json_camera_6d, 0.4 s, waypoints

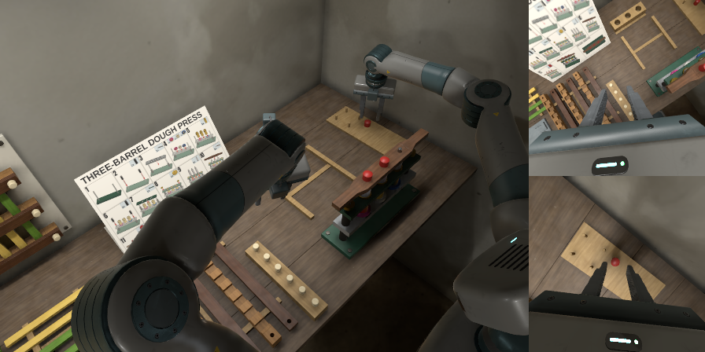R 379 -219 1406, 12 52 84, 95 20 -26, 46. L 11 44 876, -5 35 93, 96 -24 14, 47. Base. Camera 997, -6 -66 -75
{"right": {"position": [0.379, -0.219, 1.406], "rotation": [0.301, -0.829, 0.470, 0.946, 0.196, -0.260], "gripper": 0.046}, "left": {"position": [0.011, 0.044, 0.876], "rotation": [-0.278, -0.903, 0.328, 0.959, -0.245, 0.140], "gripper": 0.047}, "base": [0.000, 0.000, 0.000]}

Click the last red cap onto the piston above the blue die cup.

{"right": {"position": [0.382, -0.203, 1.447], "rotation": [0.288, -0.841, 0.459, 0.950, 0.191, -0.247], "gripper": 0.046}, "left": {"position": [0.012, 0.045, 0.876], "rotation": [-0.278, -0.903, 0.328, 0.960, -0.245, 0.139], "gripper": 0.047}, "base": [0.000, 0.000, 0.001]}
